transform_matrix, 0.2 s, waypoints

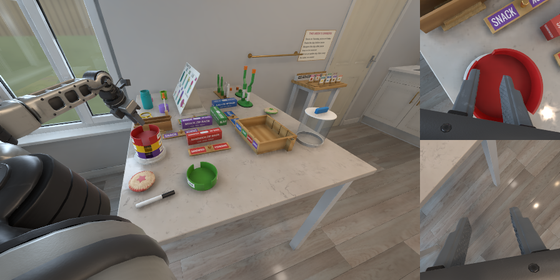R 592 -208 1115, 43 21 -88, 44 -90 0, 50. L 323 677 1050, 43 13 -89, 30 -95 1, 27. Base. Head 43 35. Camera 104 60 1368, 60 56 -58, 68 -73 0
right matrix: 0.789 0.441 0.428 0.592 0.385 -0.898 0.214 -0.208 0.479 -0.004 -0.878 1.115; gripper: 0.050
left matrix: 0.850 0.299 0.433 0.323 0.270 -0.954 0.129 0.677 0.452 0.007 -0.892 1.050; gripper: 0.027
base: 0.000 0.000 0.000
head: 0.750 0.620

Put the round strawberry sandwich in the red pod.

right matrix: 0.790 0.439 0.428 0.593 0.384 -0.898 0.213 -0.208 0.478 -0.004 -0.878 1.114
left matrix: 0.900 0.218 0.378 0.348 0.202 -0.976 0.080 0.633 0.387 0.004 -0.922 1.058; gripper: 0.058
